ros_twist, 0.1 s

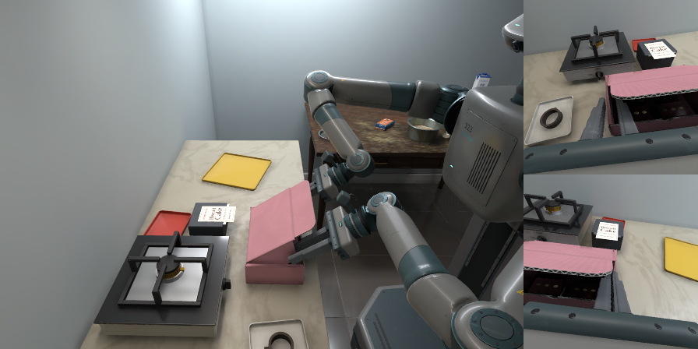R 621 -101 106, 81 -9 -58, -12 -99 -2, 2. L 637 123 112, 81 -9 -58, -10 -100 1, 22. Base. Camera 754 684 740, -5 -83 -55, -100 7 -1

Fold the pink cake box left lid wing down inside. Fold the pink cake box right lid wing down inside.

right_twist: {linear: {x: 0.000, y: 0.000, z: 0.000}, angular: {x: 0.00, y: 0.00, z: 0.00}}
right_gripper: {position: 0.003}
left_twist: {linear: {x: -0.129, y: 0.054, z: 0.100}, angular: {x: 0.07, y: 0.48, z: 0.04}}
left_gripper: {position: 0.022}
cmd_vel: {linear: {x: 0.000, y: 0.000}, angular: {z: 0.00}}
